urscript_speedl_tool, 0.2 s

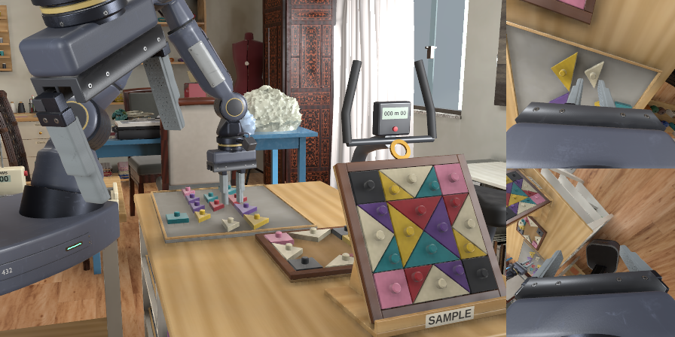R -104 72 464, 19 92 34, -41 39 -82, 110. L -53 316 1254, 1 100 0, -90 1 -44, 28. Base. Camera 1197, 0 19 98, 100 1 0

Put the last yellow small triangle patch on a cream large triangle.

speedl(in_tool([0.000, 0.000, 0.000, 0.00, 0.00, 0.00]), a=5) # right
rq_move(0) # right
speedl(in_tool([-0.216, 0.095, 0.008, 0.00, -0.03, 0.85]), a=5) # left
rq_move(191) # left
set_base([0.000, 0.000, 0.00])
